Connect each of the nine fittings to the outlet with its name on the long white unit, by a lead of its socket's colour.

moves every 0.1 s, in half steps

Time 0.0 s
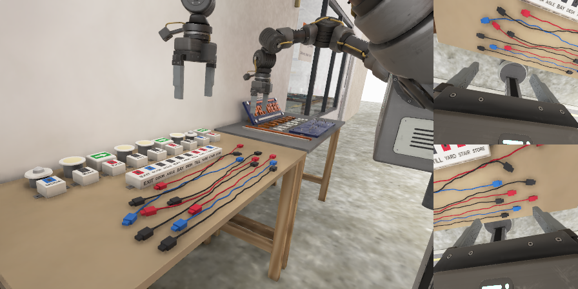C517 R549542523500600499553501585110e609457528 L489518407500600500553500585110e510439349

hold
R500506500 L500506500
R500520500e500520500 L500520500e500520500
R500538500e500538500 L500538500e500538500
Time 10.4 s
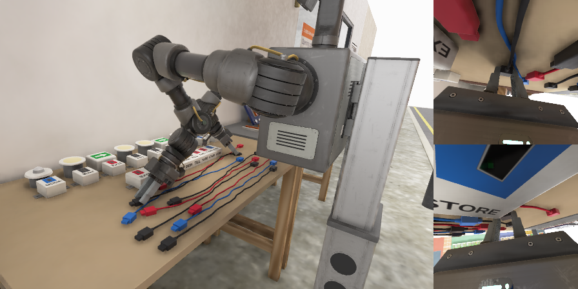C517 R531598543566573518474500597023e524498535 L450598416449572454567500425024e458496437

hold
hold
R500500500
hold
hold
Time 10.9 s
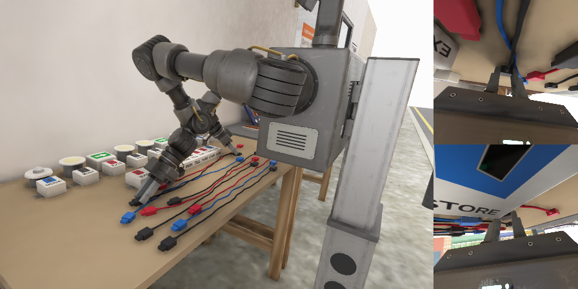C517 R531598543566573518474500597023e524498535 L450598416449573454567500425024e457496437

R497480498 L502480504501500498500
R492458494498498503500 L504458508502500497500
R473440489492494514500 L503440518510498490500
R456438485485490522500 L503438528518496484500
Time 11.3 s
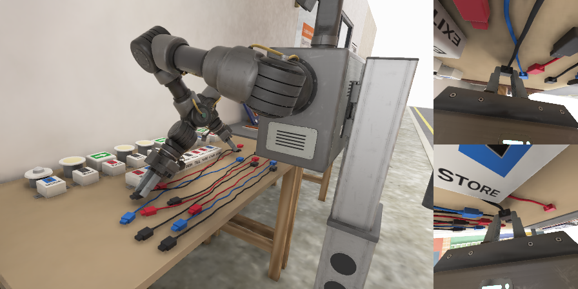C517 R530593542565574518473501596023e526492536 L450593417450574455566500425024e457488434

R441442484480488528500e532426515 L503444535526494477500e476406417
R435450482478488528500e533434516 L501452537527494476500
R432454482476488530500 L500454538530496475500
R431456484477486533500 L503456541530496475500
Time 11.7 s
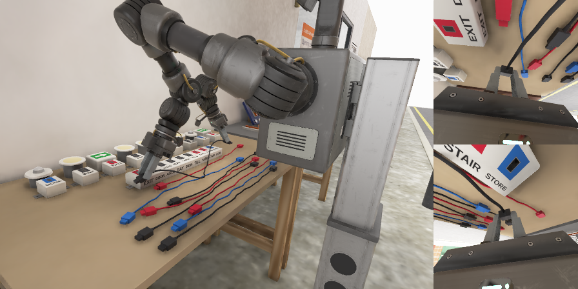C517 R517581538546588510464508593023e532479539 L451581425465588469570502428024e452472417

R431460484477486533500e539474534 L505460542530496475500e471472398
R431464481477486533500e535486536 L505464542528496474500e469494398
R427472480476488530500 L501472544528496474500e471506408
R422478479478486531500 L499478546528494474500
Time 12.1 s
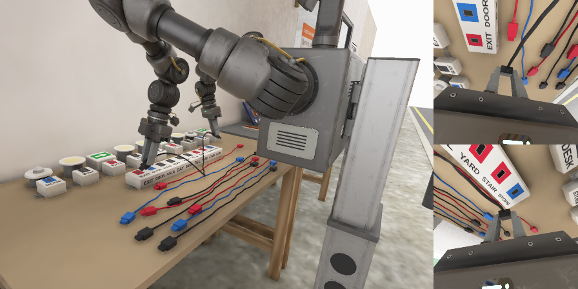C517 R503573535525597499453513587023e539474545 L452574433482597487572504431024e447469398

R421484478478486531500 L501486547528494474500
R421490478477486533500 L504488549530496475500
R419494476477488533500 L506494551530496475500
R417498475477486533500 L503496551529494477500
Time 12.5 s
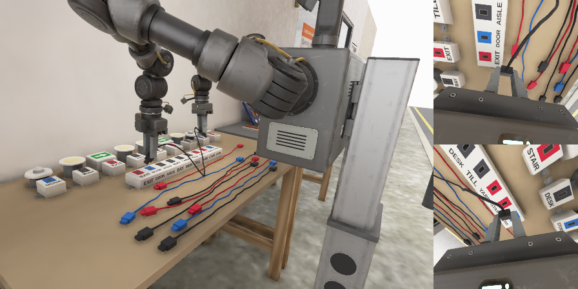C517 R487571531505599486442515580023e541476549 L452571443499600506575505434024e443472386

R416498474477486533500 L503498551528494474500
R416500474477486533500 L501500550528496474500
R416498474478488531500 L502498552530496475500
R417498475478488531500 L503498551530496475500
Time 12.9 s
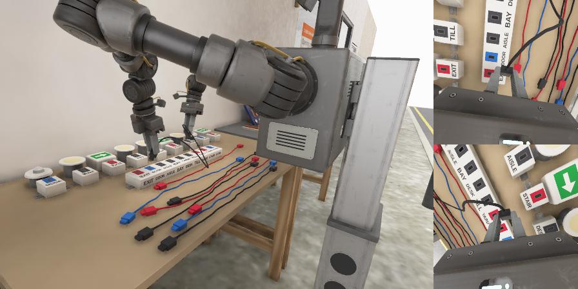C517 R472571526489595472433513573023e541483551 L452571452514597522577504437024e440480379

R417496472477486533500 L503496551530496475500
R419496474477486533500 L501496550530494475500e492540478
R419496474477486533500 L502494552530494475500e492542481
R419496474477488533500 L503496551528494474500
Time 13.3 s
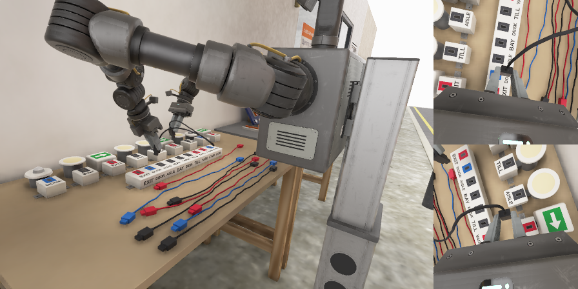C517 R454570521471584454423508564023e538492551 L453570463530585543580502441024e438488374

R419504474478488531500 L501504550527496476500
R423512475479488529500 L499512546526496477500
R447530480485490522500 L501528531520496485500
R472540490491496511500 L500540516512498492500
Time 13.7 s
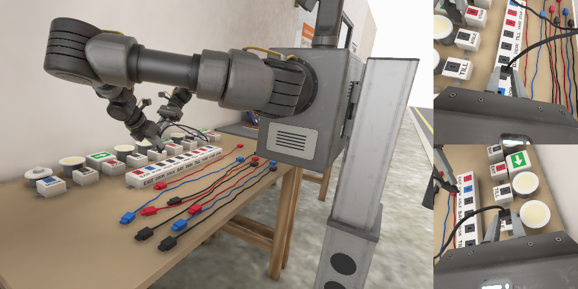C517 R440572517460571441418501557023e532505547 L453573472540572557582500443024e437499373

R492532497496498505500 L501530506
L502512501
hold
L503500500
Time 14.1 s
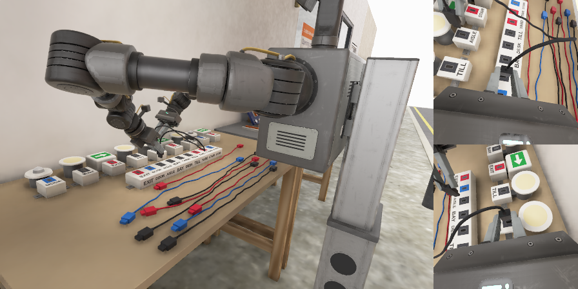C517 R439576516459569440417500556023e531509546 L453577473541570559582500443024e436503373

hold
hold
R500512500 L500510500
R500526500500502500500 L502524501501500498500
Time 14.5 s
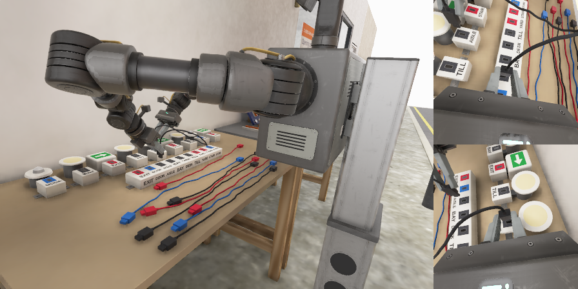C517 R439577516459569440417500556023e531509546 L453577473541570559582500443024e436503373

R500536500 L503532500
R500532500 L502532501
R500526500 L502524501
R500520500 L502520501
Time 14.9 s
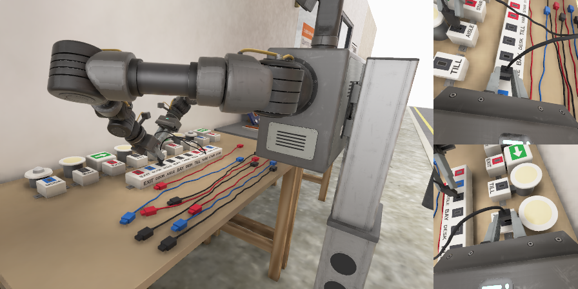C517 R439583516459569440418500557023e531513545 L453583473541569559582500443024e436508374

R502520501 L500518500500498500500
R503524500 L501522498
R503526500 L501522498
hold
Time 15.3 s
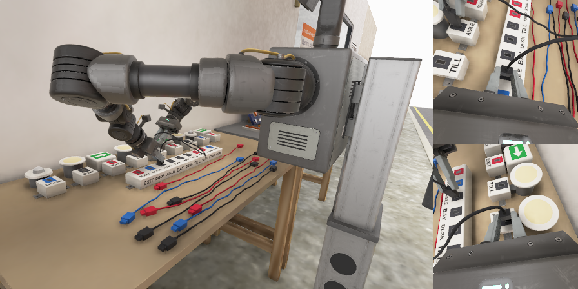C517 R439584516457567439418499557023e531515545 L453585473540569561583501444024e436510374

R500526500
hold
hold
R501524498
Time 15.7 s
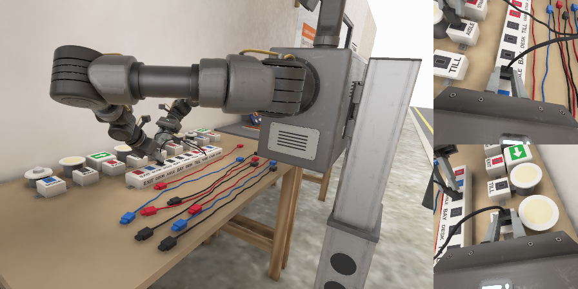C517 R439584517457567439418499557023e531516545 L453585473540569561583501444024e436510374

R500512500 L503514500
R500500500
R500496500501500496500
R500494500497500500500
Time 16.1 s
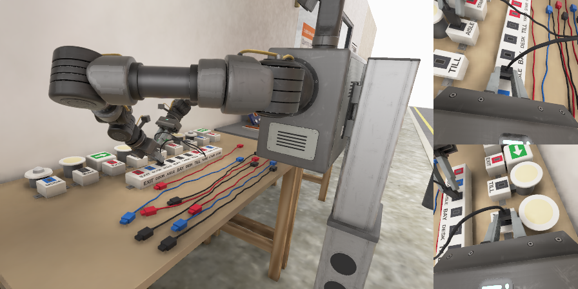C517 R439583516459568440418500557023e531514545 L453586473541568561583500444024e436510374

R500494500493500505500
R500498500492500507500
R499504502493500505500
R499510502
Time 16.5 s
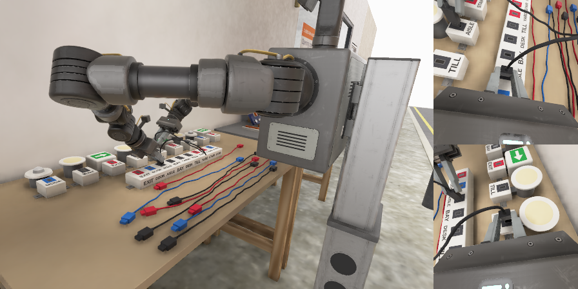C517 R439583516457565437418500557023e532516546 L453586473541568561583501444024e436510374

R499520502497500500500
R500526500
R500526500
hold
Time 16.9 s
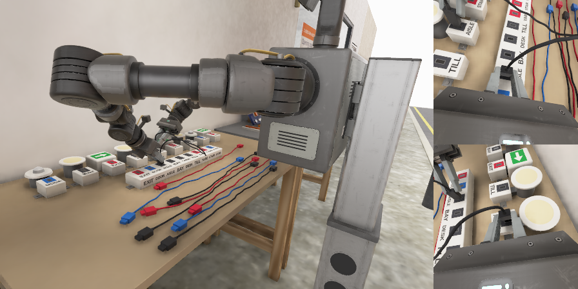C517 R439584516455562436418499557023e532519546 L453586473540569561583501444024e436510374

hold
R497512500
R497502500
R499496502507500495500
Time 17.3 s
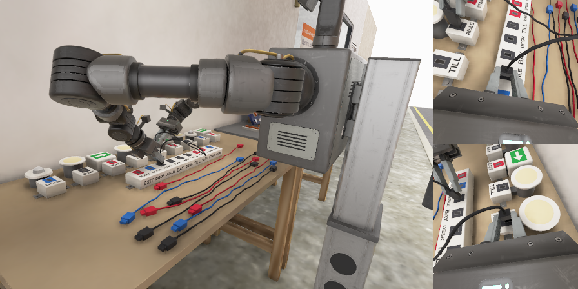C517 R439584516456563436418500557023e532518546 L453586473541568561583501444024e436510374

R499494502507500495500e497474498
R500494500507500495500
R500496500507500495500
R499498502507500495500
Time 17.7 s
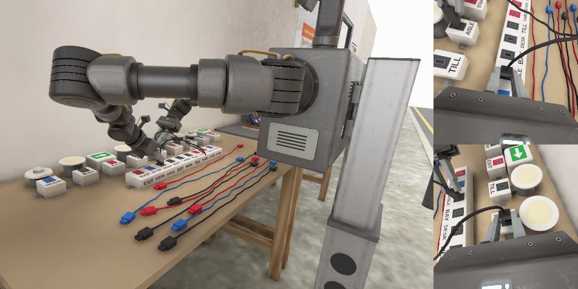C517 R439582516458568439418500557023e531514546 L453586473541568561583501444024e436510374

R499500502507500495500
R499500502507500495500
R499500502507500495500
R499500502507500495500
